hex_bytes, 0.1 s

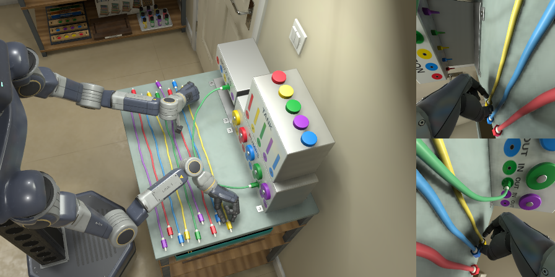R 152 1330 440, 12 64 -76, 99 0 16, 7, tips 14 31 125, 15 62 125, 6 44 75, -10 40 66, -22 39 59. L -13 1329 975, -26 64 72, -94 0 -34, 7, tips 15 -31 125, 16 -62 126, 7 -44 74, -10 -40 67, -21 -40 59. Base. Camera 2194, 5 87 50, 100 -6 0

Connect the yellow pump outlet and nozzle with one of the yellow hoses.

80D82A801800800800FA88008507FF8037C47FF800800800800800800800800800800800800800800800F917FE7C07FF7FF8447FE800800800800800800800800800800800800
